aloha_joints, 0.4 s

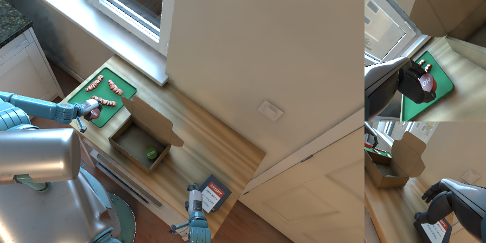R joints 42 79 -74 120 -114 11 -172, 389 -242 143, 15 30 -94, 76 58 30, 40, tips 15 19 124, 21 74 125, 4 74 125. L joints -20 59 -21 133 -3 -65 74, 316 326 64, 9 2 -100, -96 -26 -9, 42, tips 15 -18 124, 21 -75 125, 4 -75 124. Torso joints 455. Base. Camera 111 -280 1318, 36 23 -90, 75 -65 13
[-0.356, 1.037, -0.369, 2.316, -0.057, -1.127, 1.298, 0.43, 0.015, -0.018, 0.124, 0.021, -0.075, 0.125, 0.004, -0.075, 0.124, 0.738, 1.377, -1.289, 2.093, -1.985, 0.200, -3.007, 0.41, 0.015, 0.019, 0.124, 0.021, 0.074, 0.125, 0.004, 0.074, 0.125, 0.455, 0.000, 0.000, 0.000]

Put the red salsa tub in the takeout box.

[-0.349, 1.032, -0.372, 2.316, -0.055, -1.132, 1.293, 0.28, 0.016, -0.032, 0.121, 0.020, -0.063, 0.123, 0.004, -0.070, 0.123, 0.737, 1.377, -1.288, 2.093, -1.986, 0.200, -3.006, 0.42, 0.015, 0.019, 0.124, 0.021, 0.074, 0.125, 0.004, 0.074, 0.125, 0.454, 0.000, 0.000, 0.000]
